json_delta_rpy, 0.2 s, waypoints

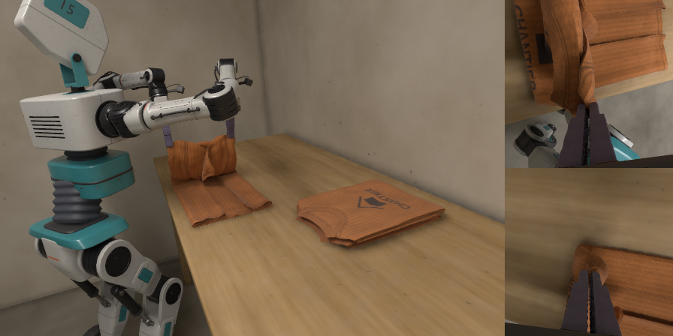R 421 -352 991, 15 19 -97, -62 -74 -25, 4. L 248 -191 993, -22 -26 -94, -61 -72 34, 4. Base. Camera -640 -1096 1284, 80 50 -32, 50 -86 -10

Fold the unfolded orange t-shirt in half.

{"right": {"position": {"x": 5.5, "y": 7.1, "z": 0.5}, "rotation": {"roll": 0.4, "pitch": -0.4, "yaw": 0.9}, "grip": 0.01}, "left": {"position": {"x": 3.3, "y": 4.0, "z": 0.0}, "rotation": {"roll": -0.1, "pitch": 0.2, "yaw": 0.9}, "grip": 0.00}, "base": {"forward": 0.0, "left": 0.0, "turn_left": -1.1}}
